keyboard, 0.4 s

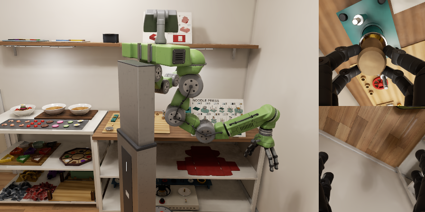R 520 596 985, 0 100 0, -51 0 86, 126, tips 18 -74 147, 18 74 147, -18 74 147, -18 -74 147. L 237 449 1873, 0 100 0, -38 0 -92, 31, tips 18 24 146, 18 -24 146, -18 -24 146, -18 23 146. Base. Camera 1522, 0 30 95, 100 -1 0

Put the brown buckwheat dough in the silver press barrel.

L> a1 f6 s3 x14
